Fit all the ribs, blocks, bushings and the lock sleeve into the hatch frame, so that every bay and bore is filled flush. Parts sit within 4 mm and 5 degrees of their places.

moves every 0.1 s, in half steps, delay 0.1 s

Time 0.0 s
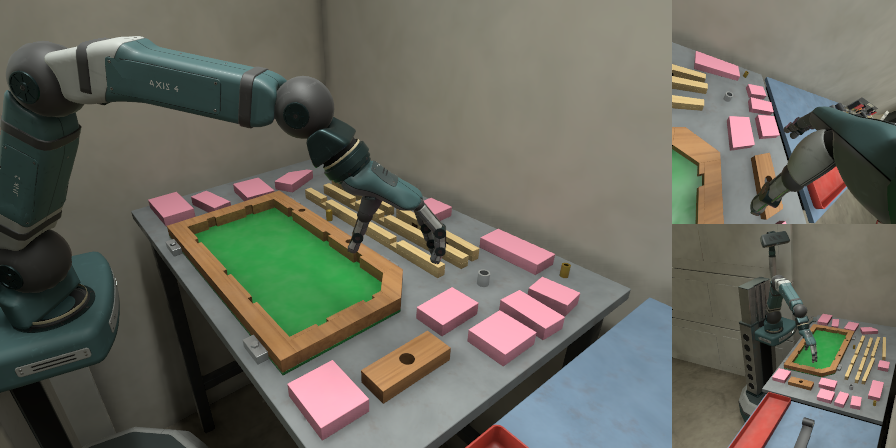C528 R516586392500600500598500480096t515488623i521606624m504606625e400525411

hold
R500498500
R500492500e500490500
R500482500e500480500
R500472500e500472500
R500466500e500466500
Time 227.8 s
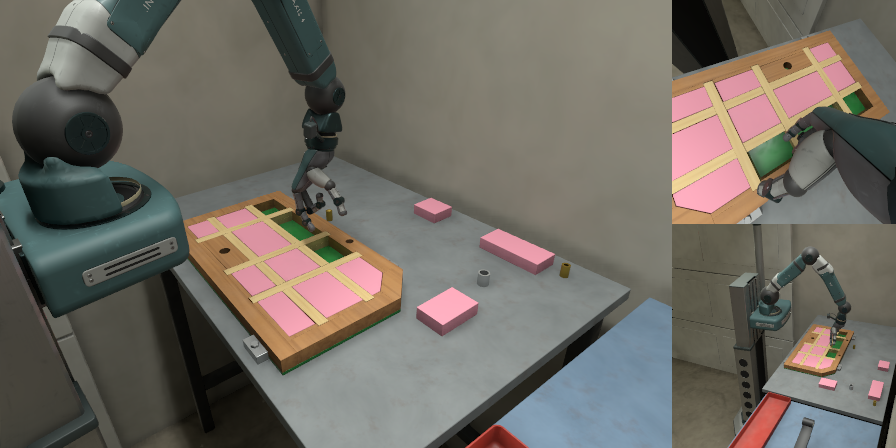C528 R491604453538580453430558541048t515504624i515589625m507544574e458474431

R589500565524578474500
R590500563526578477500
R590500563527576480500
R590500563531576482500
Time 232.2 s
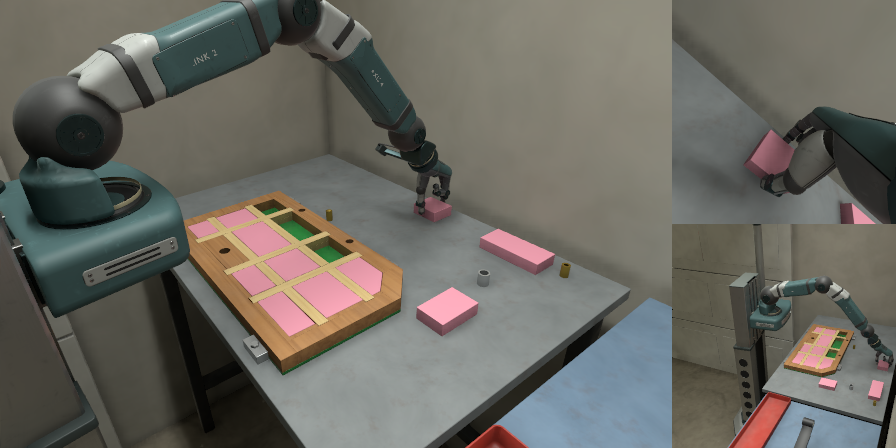C528 R551621498498600502581500559036t515511624i515581626m507544568e481509437

R484432501502500501500
R460428501505502503500
R429440500506504505500
R404464501506504510500
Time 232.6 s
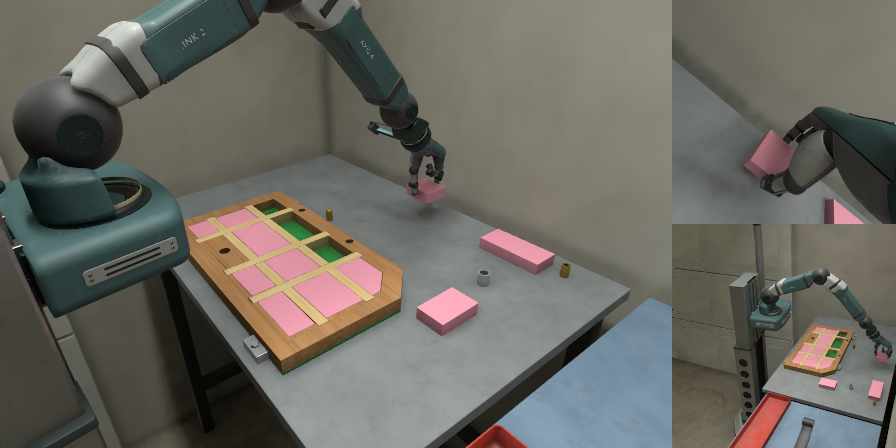C528 R545608498497600505582499558036t515511624i515581626m507544567e476497435

R386486501508506511500
R377498501510506511500
R376500500509504513500
R376500500507502512500
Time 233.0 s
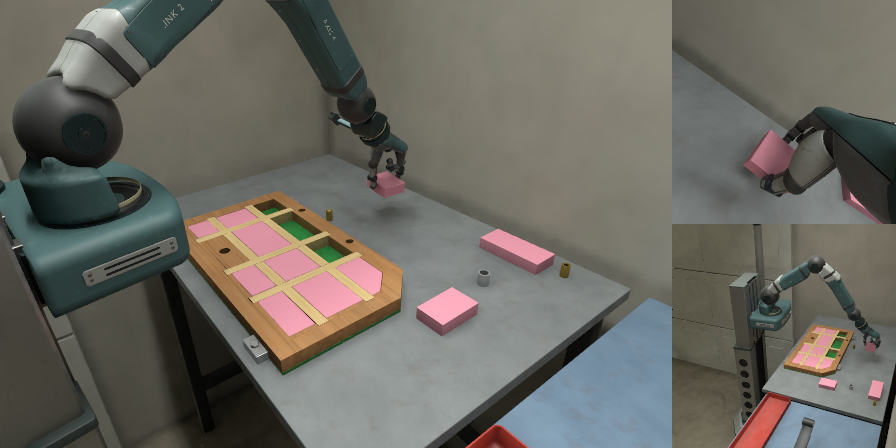C528 R520604498490599512584502554036t515511624i515580626m507544567e466484435

R375502502507502512500
R374502504507500512500
R374502504507500512500
R374502504507498512500
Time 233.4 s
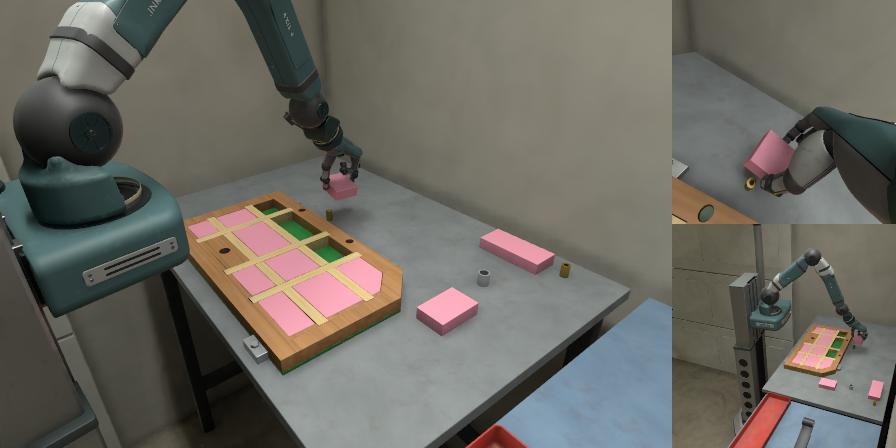C528 R493604498482597518584505554036t515511624i515580626m507544567e456476436

R374502504507498514500
R380502505505496513500
R389506505506496512500
R412518503504496511500
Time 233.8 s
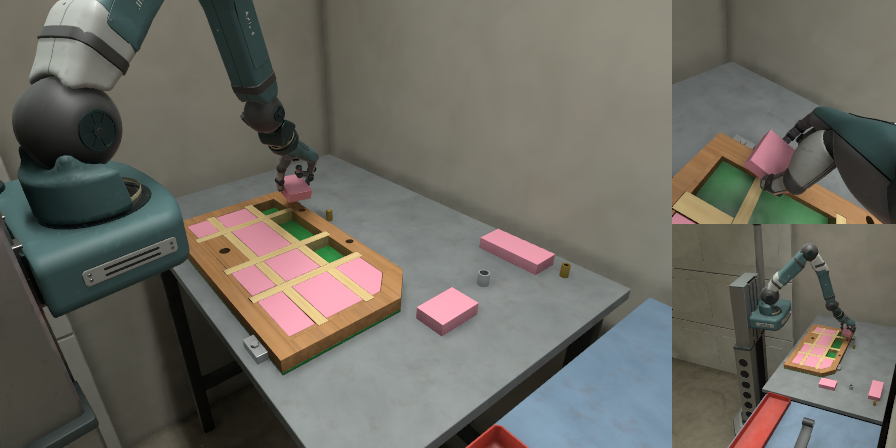C528 R467605498473594522582510556036t515511624i515580626m507544567e445472438

R441526503501496507500
R470518503
R488506503
R496502500
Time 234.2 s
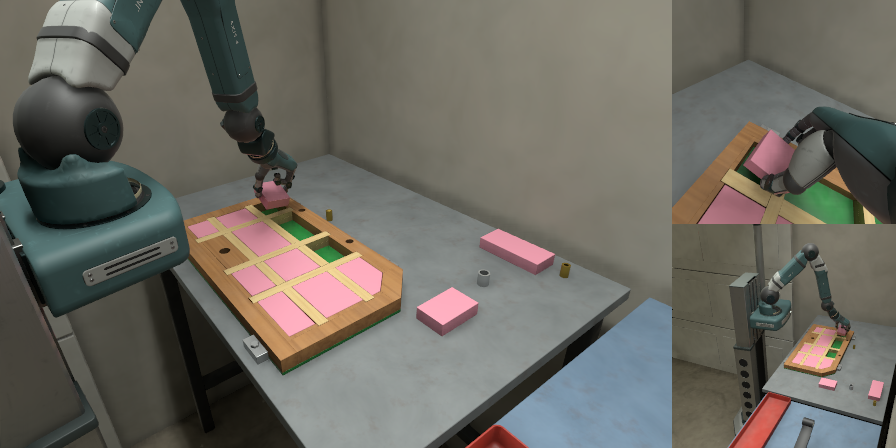C528 R456608499469592523580513558036t515511624i515580626m507544567e441474442

hold
hold
hold
R499508502t499506500i502494500
R499516502
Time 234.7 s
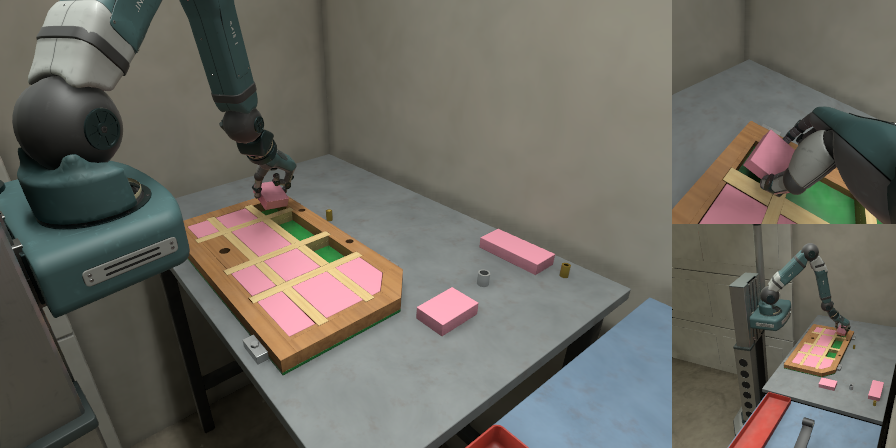C528 R456609499468592523580513558036t515511624i515580626m507544567e441474442

R498516504
R495512506
R492512507502500501500
R491512509
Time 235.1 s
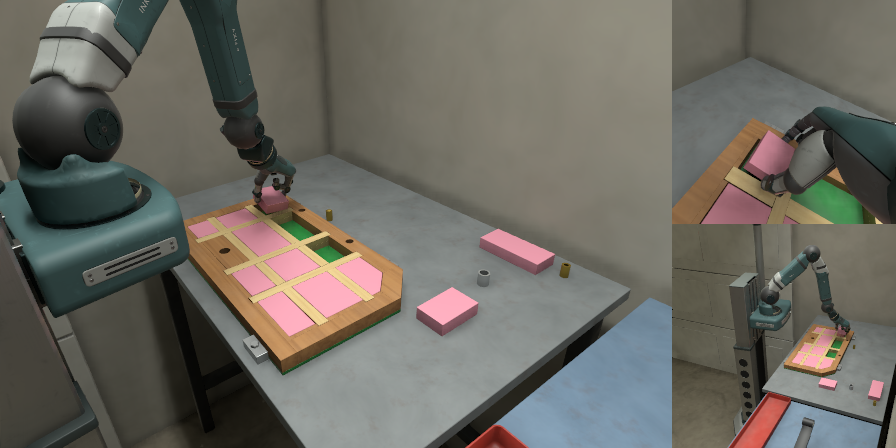C528 R455612500468592523580513558036t514511625i516580626m507544567e441477445

R491510509502500501500
R493508505502500501500
R496506505
R498506504t502506499i499495499
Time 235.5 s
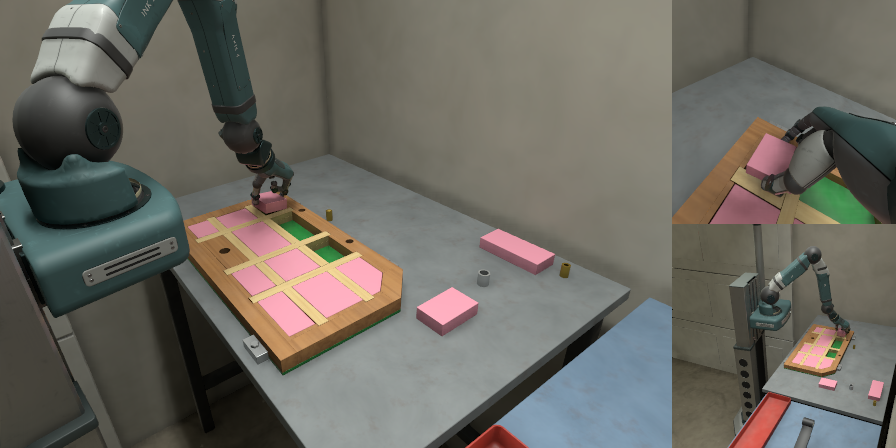C528 R454614501467591524580513559036t514511625i516580626m507544567e441479447

R497504505502500501500
R495504506
R495504506
R497502507
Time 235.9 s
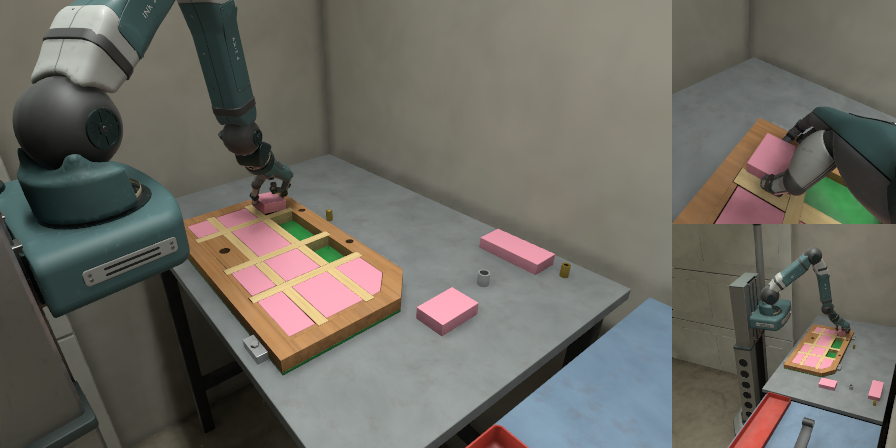C528 R453615503467591525580513559036t515511624i515581625m507544567e441480448

R504502506
R510504503
R507506499506500496500
R502504496513500495500
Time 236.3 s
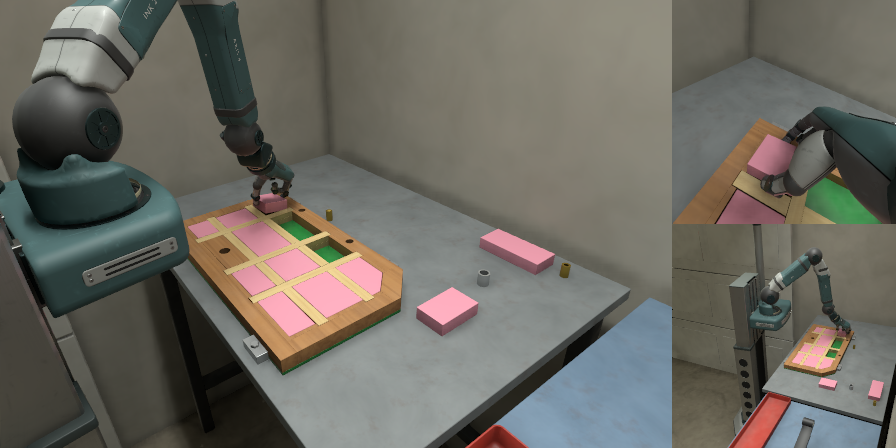C528 R454616503467591525580513559037t515510624i515580625m507544567e441481449

R501504494515502496500
R501506494512502497500
R498508495511500496500
R497508496511500496500
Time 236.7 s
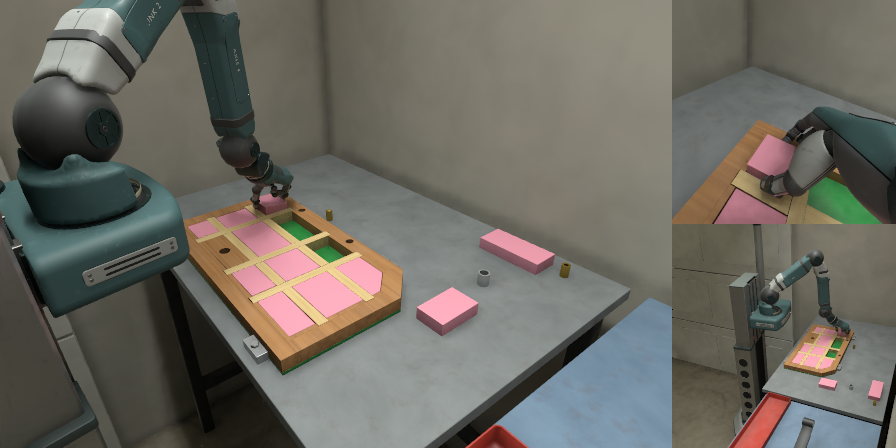C528 R454617503471589534581504559037t515510624i515580625m507544567e442483450

R497504496
hold
R500502500
hold
Rt500505500i500496500
Rt500502500i500499500
Rt500499500i500501500
Rt500497500i500504500
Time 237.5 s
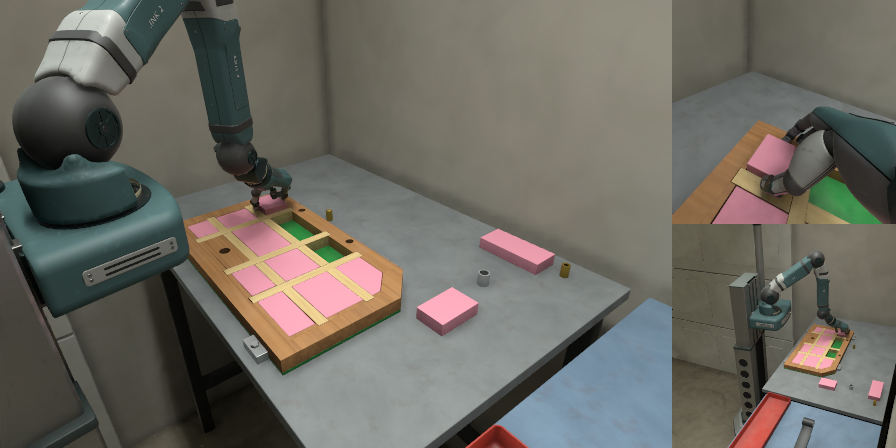C528 R453618502472588538581500559037t515510624i515580625m507544567e442485452

Rt500496500i500505500
hold
hold
Ri499505500
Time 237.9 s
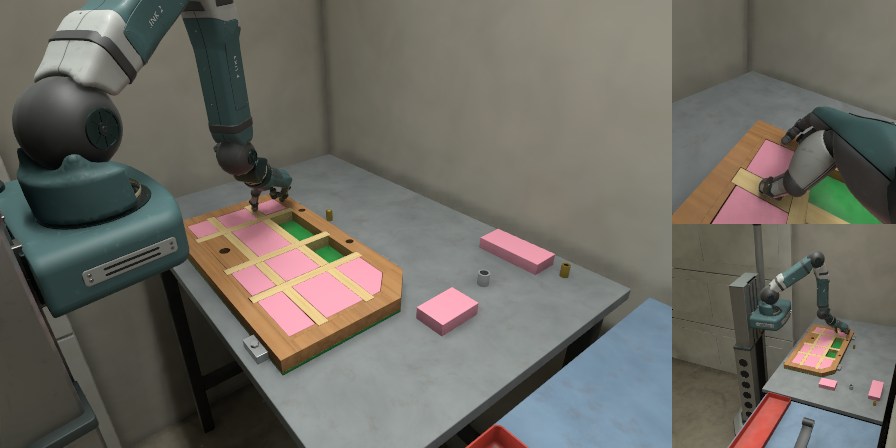C528 R453618502472588538581501559041t515507624i516582625m507544567e442485452

hold
Rt500501500i499506500
Rt500501500
Ri499507500
hold
Ri499508500
hold
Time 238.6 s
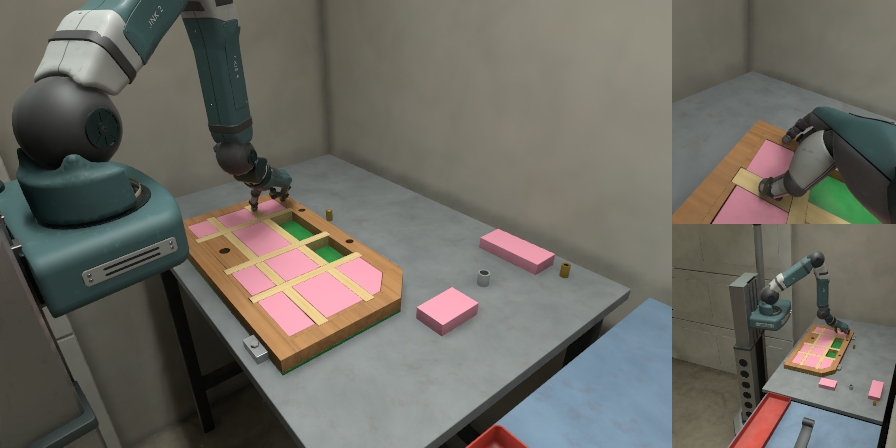C528 R453618502472588538581501559043t515507624i515586625m507544567e442485452

R500500500
Ri500501500
hold
Ri500499500
Ri500498499
Ri500497499
hold
Ri500499500m500500503
R503492499t500497500i500503501m500500505
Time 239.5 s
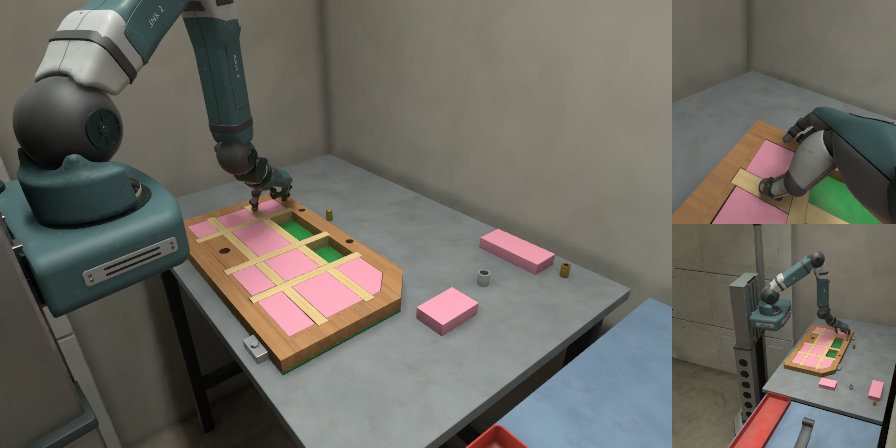C528 R453618502472588537581501559043t515507624i515586624m507544567e442485452

R509482495499500497500m500500506
R528468487498502495500
R558456477495506493500m500500503
R584460467492508489500
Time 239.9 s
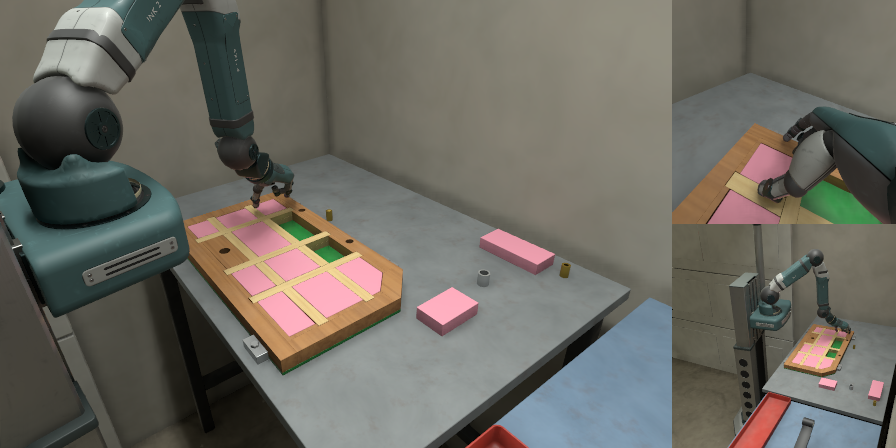C528 R456614501474589537581500559047t515504624i515589625m507544573e443482448

R602478458489508486500
R614492452487508485500
R620498453487508485500
R620500453486508487500
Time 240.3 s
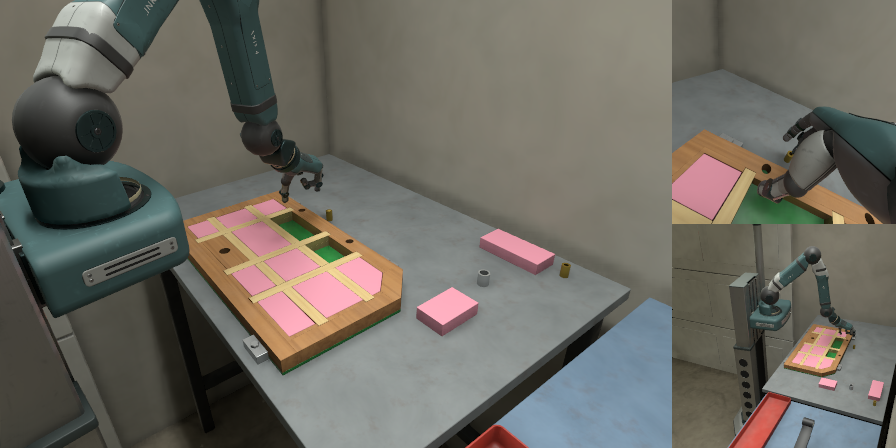C528 R477608493484594531584496554047t515504624i515589625m507543574e451476439

R619500450486506487500
R620500449485504486500
R622500449484504488500
R621498451485504490500
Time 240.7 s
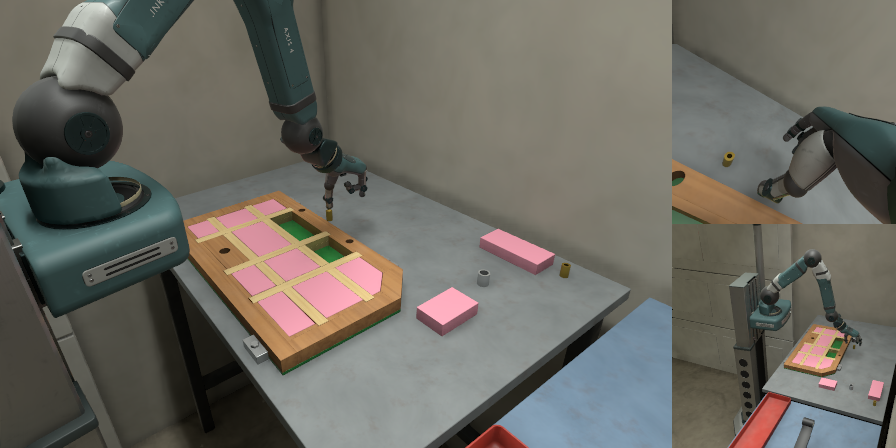C528 R503608482495598522586493551047t515504624i515589625m507543574e461477432

R621498451485502490500
R619500450483500490500
R619500450485500490500
R619500450484498492500
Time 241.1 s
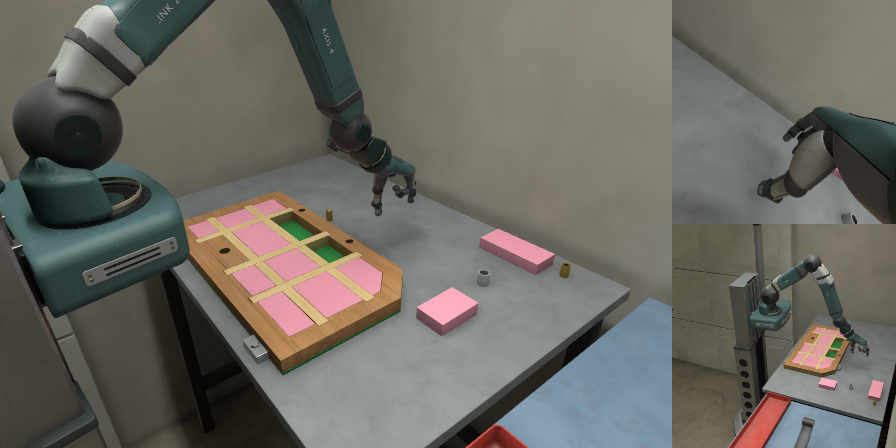C528 R529608472502600509586494550047t515504624i515589625m507543574e471481425

R619498450484498492500
R621498451484496492500
R619500450484494492500
R616504451483494494500
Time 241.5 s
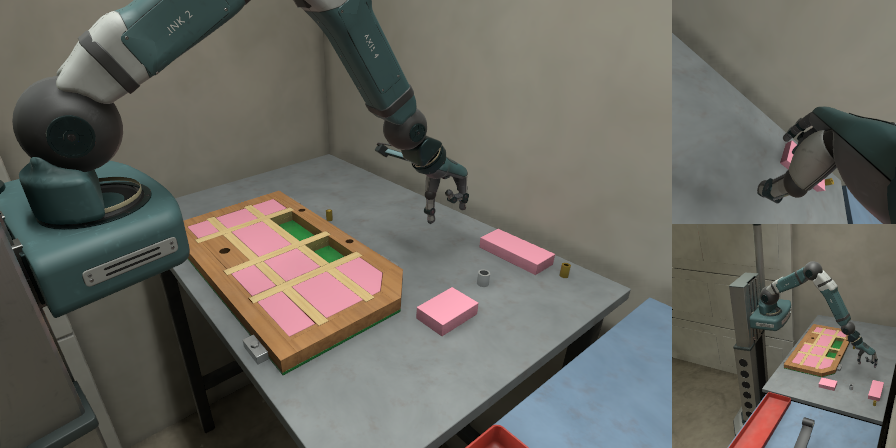C528 R555608461507600497585496552047t515504624i515589625m507543574e480488419

R610512455485494495500
R593522463487494496500
R569532471491494496500
R542530482495496496500
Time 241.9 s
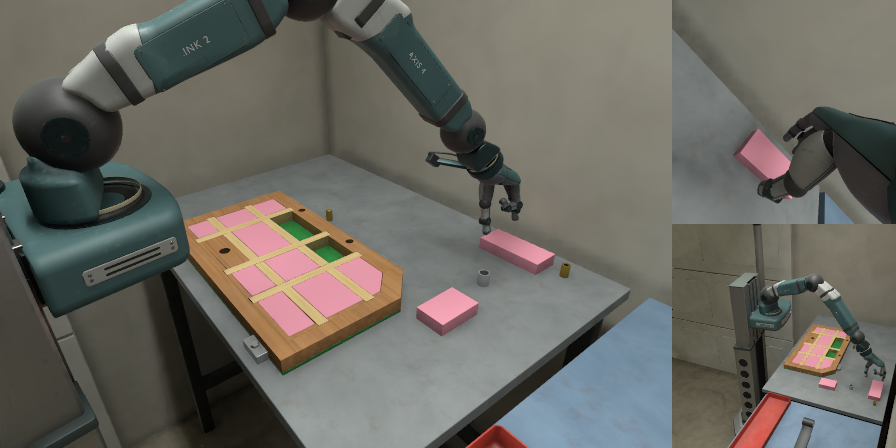C528 R579611452510598486582500557047t515504624i515589625m507543574e490501415

R517516493
R504504497
R501500498500500500500
hold
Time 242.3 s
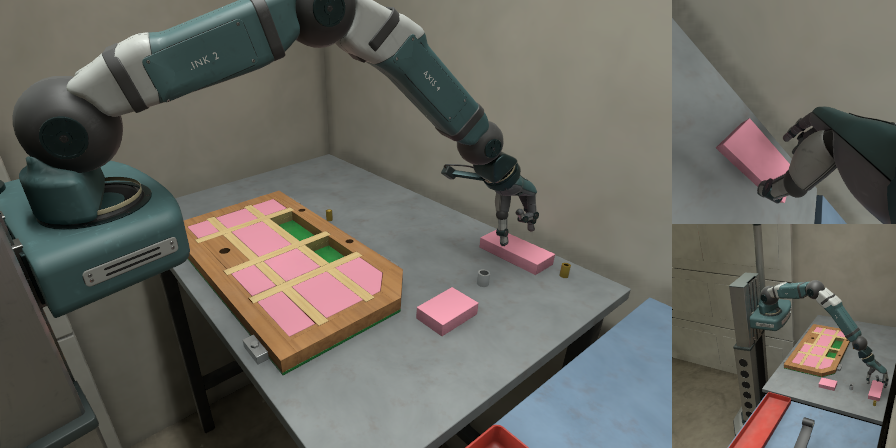C528 R584615449512598483582500558047t515504624i515589625m507543574e492507415

hold
hold
R499504502
R499512502
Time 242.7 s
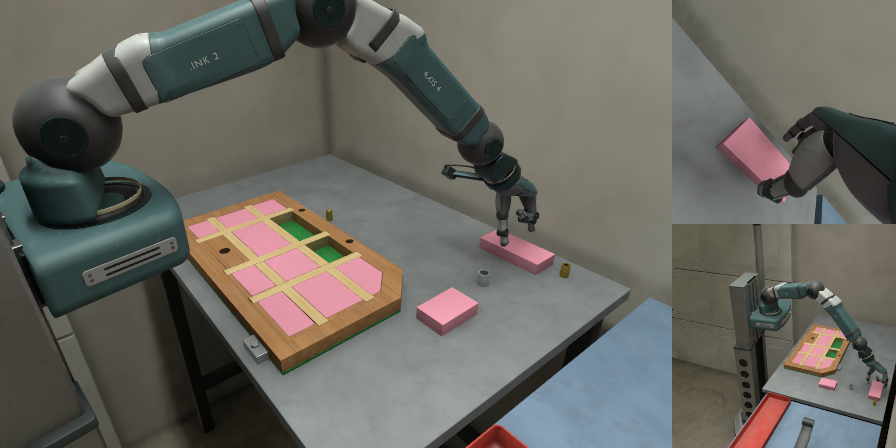C528 R584615449512598483582500558047t515504624i515589625m507543574e492507415

R500522500
R500530500
R500528500
R499522502
